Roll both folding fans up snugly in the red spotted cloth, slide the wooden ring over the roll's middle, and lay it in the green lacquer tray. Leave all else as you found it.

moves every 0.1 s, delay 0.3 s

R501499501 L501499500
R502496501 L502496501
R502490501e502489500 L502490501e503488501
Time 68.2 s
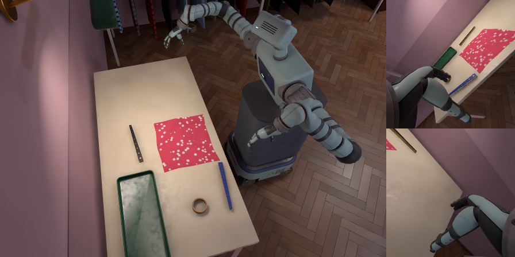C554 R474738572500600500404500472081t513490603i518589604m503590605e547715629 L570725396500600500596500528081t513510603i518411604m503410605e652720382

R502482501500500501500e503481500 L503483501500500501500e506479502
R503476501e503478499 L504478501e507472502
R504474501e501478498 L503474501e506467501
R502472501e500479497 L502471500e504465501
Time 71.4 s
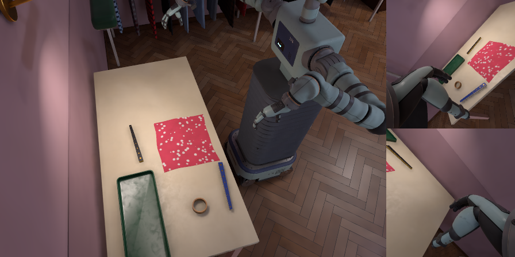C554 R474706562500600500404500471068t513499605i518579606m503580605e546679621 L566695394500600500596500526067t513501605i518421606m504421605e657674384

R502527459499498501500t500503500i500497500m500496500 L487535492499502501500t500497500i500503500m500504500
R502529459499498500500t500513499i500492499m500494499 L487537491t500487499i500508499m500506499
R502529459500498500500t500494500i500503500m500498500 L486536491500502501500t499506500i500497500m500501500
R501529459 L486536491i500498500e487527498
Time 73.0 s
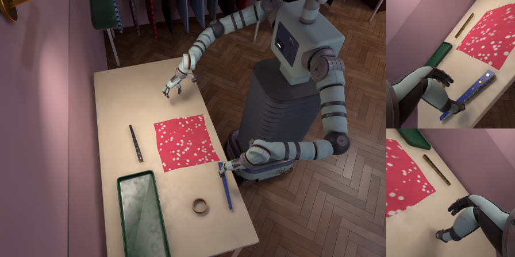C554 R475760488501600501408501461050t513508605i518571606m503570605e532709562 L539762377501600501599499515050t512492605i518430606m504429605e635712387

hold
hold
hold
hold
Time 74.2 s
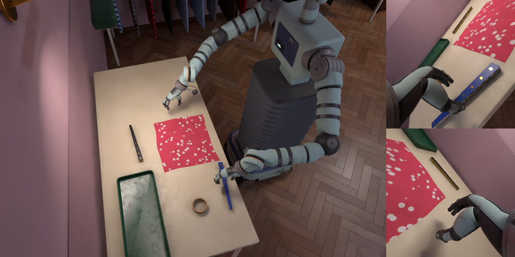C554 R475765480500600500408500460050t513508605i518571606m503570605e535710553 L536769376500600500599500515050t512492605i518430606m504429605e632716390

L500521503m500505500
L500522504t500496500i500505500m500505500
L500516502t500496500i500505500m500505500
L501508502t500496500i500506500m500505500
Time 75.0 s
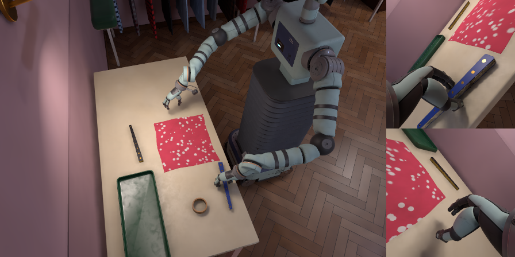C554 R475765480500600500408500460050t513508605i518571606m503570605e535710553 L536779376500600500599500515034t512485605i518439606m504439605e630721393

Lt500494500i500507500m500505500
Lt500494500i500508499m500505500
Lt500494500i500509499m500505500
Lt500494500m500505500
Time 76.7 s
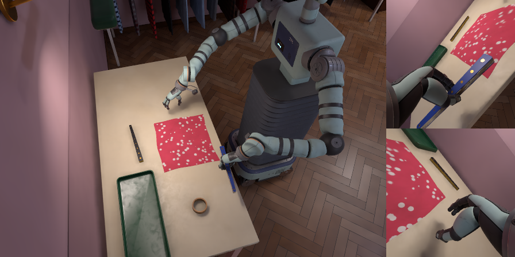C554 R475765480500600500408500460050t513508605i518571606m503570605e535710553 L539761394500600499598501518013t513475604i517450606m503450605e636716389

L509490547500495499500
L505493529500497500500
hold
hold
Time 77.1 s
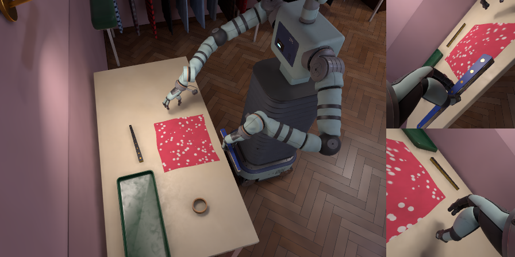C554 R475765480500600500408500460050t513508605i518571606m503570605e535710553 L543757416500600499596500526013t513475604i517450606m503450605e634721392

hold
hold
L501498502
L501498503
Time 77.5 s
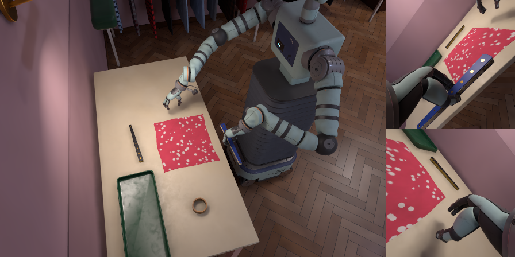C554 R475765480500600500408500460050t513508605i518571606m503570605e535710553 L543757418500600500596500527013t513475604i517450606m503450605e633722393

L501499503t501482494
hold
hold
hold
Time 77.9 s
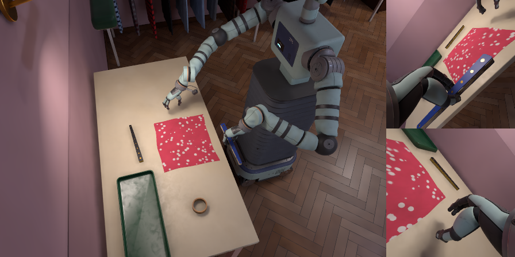C554 R475765480500600500408500460050t513508605i518571606m503570605e535710553 L543757418500600500596500527013t513475604i517450606m503450605e633722393

B503502500
B509508499
B518515498
B528522497
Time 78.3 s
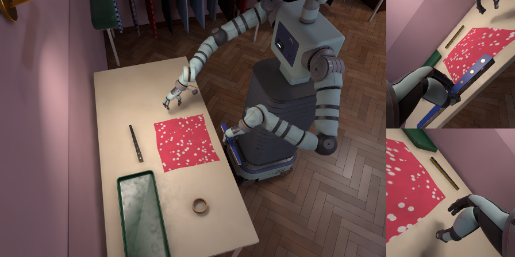C554 R474765480500600499408500460050t513508605i518571606m503570605e534710552 L543757418500600500596500527013t512475604i517450606m503450605e633722392

B536528496
B542533496
B546537496
B549539495
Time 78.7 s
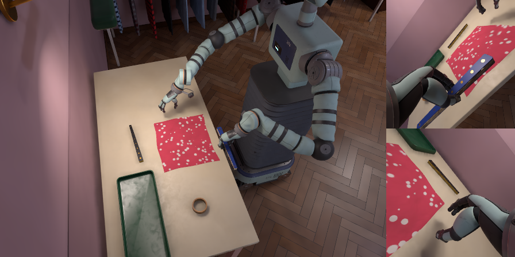C554 R466765470500600499408499461050t513508605i518571606m503570605e526710541 L534756408500600499597501526013t512475604i517450606m503450605e623722381

B550540495
B550539495
B547537495
B542534495
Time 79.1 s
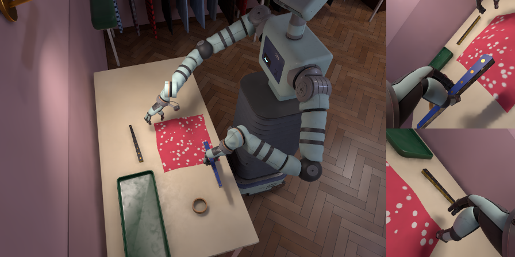C554 R449765449500600500407500462050t513508605i518571606m503570605e511710521 L517757386500600500597500525013t512475604i517450606m503450605e605722359

B536529496
L503496503 B529523497
B521517498
B512509499
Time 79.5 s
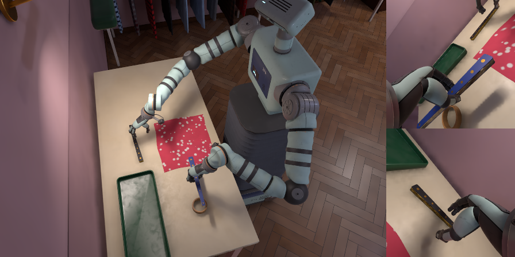C554 R434766432500600500407500464050t513508605i518571606m503570605e497710504 L500757368500600500597500523013t512475604i517450606m503450605e589722340

hold
hold
hold
hold
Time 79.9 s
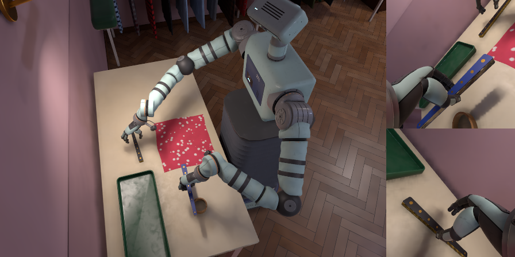C554 R429765427500600500407500464050t513508605i518571606m503570605e492711498 L495757362500600500597500523013t512475604i517450606m503450605e584722334

hold
Lt500482494
hold
hold
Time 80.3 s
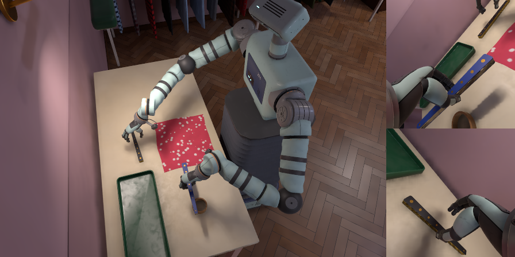C554 R430765427500600500407500464050t513508605i518571606m503570605e493710498 L496757363500600500597500523013t512475604i517450606m503450605e584722334

hold
hold
R501509501t500505500i500497500m500495500
R500519502
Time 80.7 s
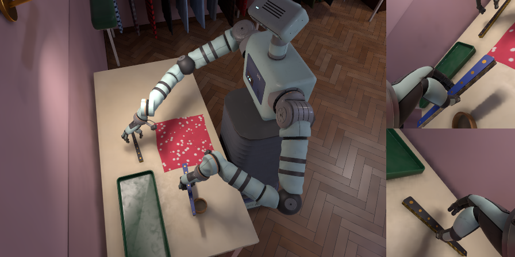C554 R430765427500600500407500464050t513508605i518571606m503570605e493710498 L496757363500600500597500523013t511475604i517450605m503449605e584722334

R500521503i500497500m500495500
R500520502t500504500i500496500m500495500
R501517502500500500500t500504500i500495500m500495500
R502513501t500504500i500494500m500495500
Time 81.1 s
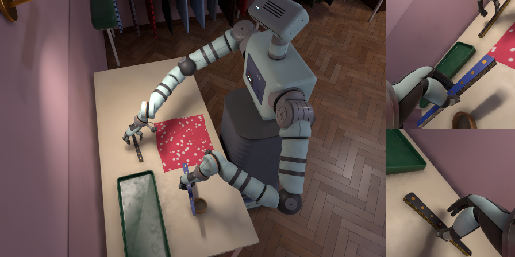C554 R429772428500600500407500464042t513512605i518568606m504566605e494713496 L496757363500600500597500523013t511475604i517450605m503449605e584722334

R501506502t500504500i500494500m500495500
R501501501t500504500i500493500m500495500 Lt503482494i501512495m500506497
Rt499504500i500493500m500495500
Rt499505500i500493500m500495500
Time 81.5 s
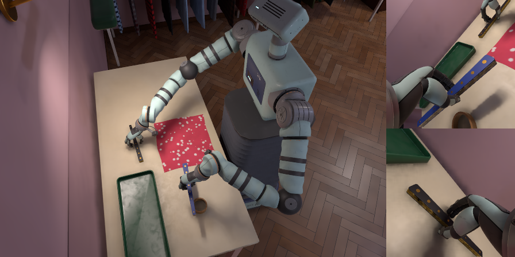C554 R429778428500600500407500464032t513516605i518562606m504560605e496714493 L496757363500600500597500523013t511475604i517450605m503449605e584722334

Rt500505500i500493500m500495500
Rt500505500i500493500m500495500
Rt500505500i500494500m500495500 Li498511496
Rt500501500i500497499m500497500
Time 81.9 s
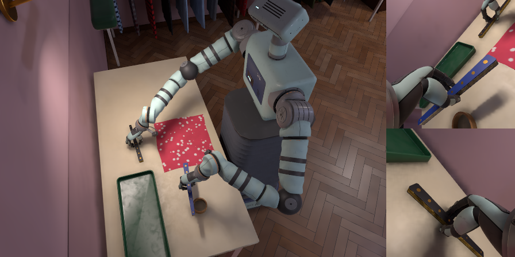C554 R429779428500600500407500464020t513521605i518554606m504554605e496714492 L496757363500600500597500523013t511475604i519450605m503449605e584722334

Rt501507498i500494498m500498499
Rt501515495i499490496m500497498
Rt502520493i499488495m500495497
Rt502518494
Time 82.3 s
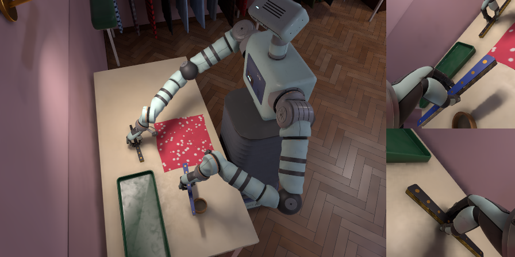C554 R429779428500600500407500464015t513522605i518550606m504551606e496714492 L496757363500600500597500523013t512475604i518450605m503449605e584722334

Rt502518494i499486495m500494497
hold
R502497502
hold
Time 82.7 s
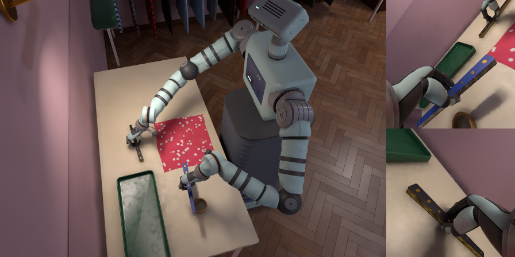C554 R429779428500600500407500464013t513525604i517550606m503551605e496714492 L496757363500600500597500523013t512475604i518450605m503449605e584722334

hold
hold
R502481501
R504464501 L501497501500499500500
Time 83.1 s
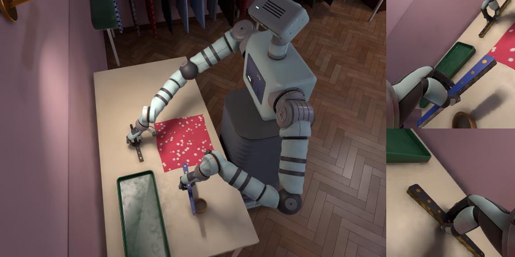C554 R429778428500600500407500464013t513524604i517550606m503550605e496714493 L496757363500600500597500523013t512475604i518450605m503449605e584722334

R515463503 L502497502
R528471504e495499526
R539483505500501500500
R546494505500502500500
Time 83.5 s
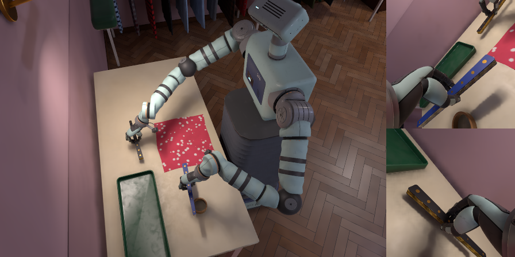C554 R432767428500600500407500464013t513524604i517550606m503550605e494713500 L496756363500600500597500524013t512475604i518450605m503449605e584722334

R549500505500502499500
R549501505500502499500
R549500505500503499500e510515510
R550500505501503499500e510515507 Lt504482494
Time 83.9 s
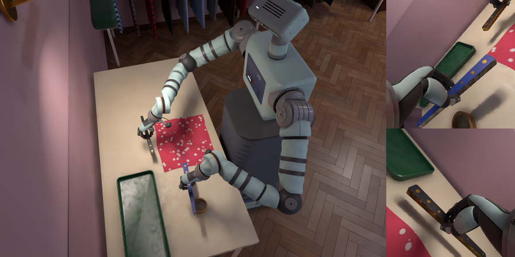C554 R451764430499600499406499466013t513524604i517550606m503550605e495718510 L496756363500600500597500524013t512475604i518450605m503449605e584722334

R550501505501503499500
R550501505500503500500
R549500504500503500500
R550501504e519520497
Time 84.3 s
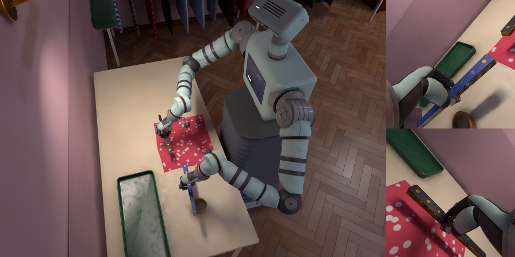C554 R472764432500600500405500470013t513524604i517550606m503550605e500726514 L496757363500600500597500524013t513475604i518450605m503449605e584722334

R550501505501502499500e521521495
R546500504500503499500t501518494m501495499e524522493
R529500502
Lt501482494i500513495
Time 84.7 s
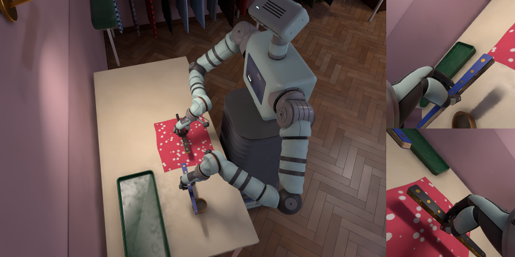C554 R493764434499600500404499473013t513524604i517550606m503550605e509735514 L496756363500600500597500524013t513475604i518450606m503450605e584722334

R502499501
hold
R501502501
R503516502 L501498501
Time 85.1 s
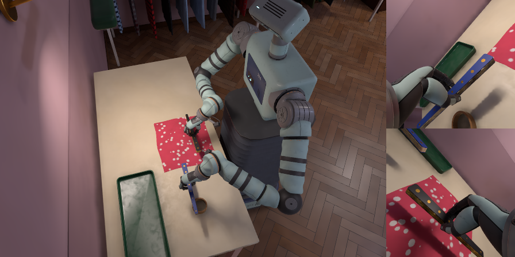C554 R500765434500600500403500475013t512525604i517550606m504551606e513739512 L496756363500600500597500524013t513475604i519450605m503449605e584722334

R504529502
R503529502e498499505
R501521502e497498503
R501510502
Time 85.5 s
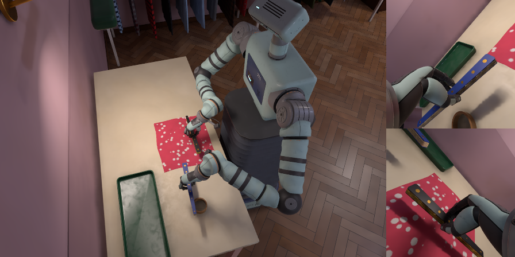C554 R501772434500600500403500475013t512525604i517550606m504551606e514739514 L496756363500600500597500524013t513475604i519450605m503449605e584722334

R501501501
hold
hold
R501499501t501514496i500489496m500495498
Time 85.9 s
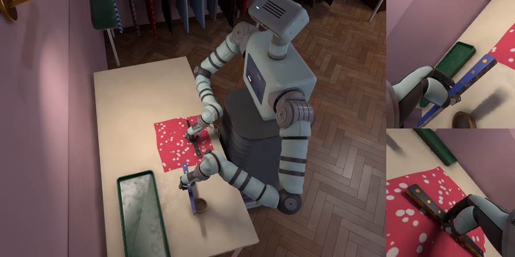C554 R501778434500600500403500475013t512525604i517550606m504551606e513739515 L496756363500600500597500524013t513475604i519450605m503449605e584722334

Rt500505499i500496499m500498499
Rt500499500i500501500m500501500
Rt500499500m500502500
Rt500499500i500502500m500502500
Rt500498500i500502500m500503500
Rt500495500i500507500m500507500
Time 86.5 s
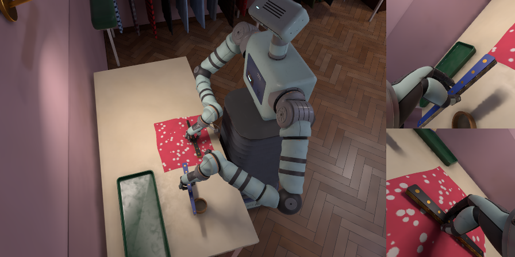C554 R501778434500600500403500475016t512523605i517551606m504552606e513739515 L496757363500600500597500524013t513475604i519450605m503449605e584722334

Rt501495500i500507500
Rt501498500m500504500
Rt501501500i501502500
R500496501
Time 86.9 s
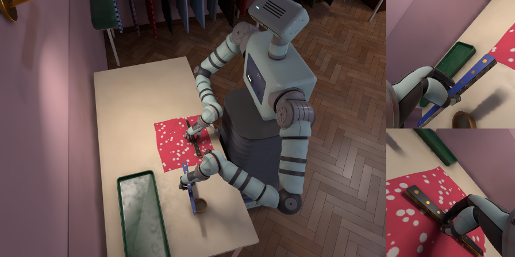C554 R501778434500600500403500475024t512520605i517556606m504557606e513739515 L496756363500600500597500524013t513475604i519450605m503449605e584722334

R500485501i501500499
R500474503
R496473513e497497508
R490477524e493493520
